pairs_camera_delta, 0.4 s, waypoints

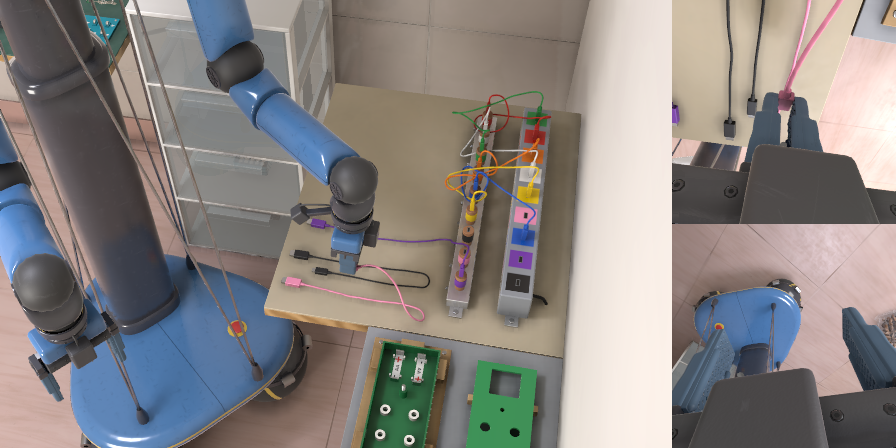R -367 215 1340, 4 63 78, -79 50 -37, 94. L 24 68 1605, -2 61 79, -23 76 -60, 11. Base. Camera 1387, -3 -63 -78

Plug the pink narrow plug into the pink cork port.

R: position x=+0 y=+0 z=+0 | L: position x=+104 y=-35 z=-6 rotation rx=-6.6 ry=+21.9 rz=-18.0 grip=-11 | base forward=+0 left=+0 turn_left=+0.0
